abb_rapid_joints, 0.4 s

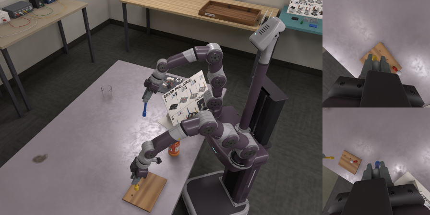R joints 13 1 3 108 15 42 -14, 470 -241 370, 48 7 -87, -10 -99 -14, 23. L joints -3 49 -14 86 0 37 1, 629 156 210, 36 -2 -93, -5 -100 0, 23. Torso joints 645. Base. Camera 723 888 1341, -22 -71 -67, -96 29 1
T_ROB_R: MoveAbsJ [12.8,0.5,2.6,108.5,15.4,42.1,-14.1], vmax, fine, tool0;
T_ROB_R: g_MoveTo 22.5;
T_ROB_L: MoveAbsJ [-3.4,49.0,-13.7,86.3,-0.5,37.3,0.7], vmax, fine, tool0;
T_ROB_L: g_MoveTo 22.5;
Set_torso [644.7];
Set_base [0.0,0.0,0.0];

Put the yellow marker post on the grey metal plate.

T_ROB_R: MoveAbsJ [26.9,1.8,4.6,109.5,15.8,43.1,-17.6], vmax, fine, tool0;
T_ROB_R: g_MoveTo 0.0;
T_ROB_L: MoveAbsJ [-3.5,49.0,-13.6,86.3,-0.6,37.3,1.0], vmax, fine, tool0;
T_ROB_L: g_MoveTo 0.3;
Set_base [0.1,0.0,0.0];
